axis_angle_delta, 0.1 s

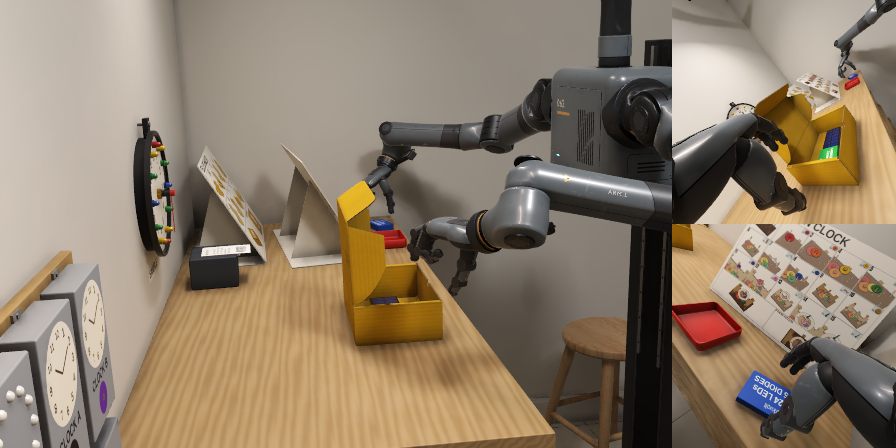R 421 -685 851, -5 17 -98, 96 28 0, 77, tips 17 0 124, 28 93 125, 6 93 125, -13 40 67. L 504 288 962, 25 -43 -87, -43 75 -50, 72, tips 17 -2 124, 28 -91 125, 6 -91 125, -13 -40 67. Base. Camera 821 1446 1331, -12 -96 -23, -99 14 -5

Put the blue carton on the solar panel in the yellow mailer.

right position: 0.0 0.8 -2.0; rotation: 0.02 0.03 1.00 1.0; thumb: 0.0 0.0 0.0; index: 0.0 -0.1 0.0; middle: 0.0 0.0 0.0; ring: 0.0 0.0 -0.1
left position: 0.0 0.0 0.0; gripper: 7.3; thumb: 0.0 0.0 0.0; index: 0.0 0.0 0.0; middle: 0.0 0.0 0.0; ring: 0.0 0.0 0.1
base: 0.0 0.0 0.0
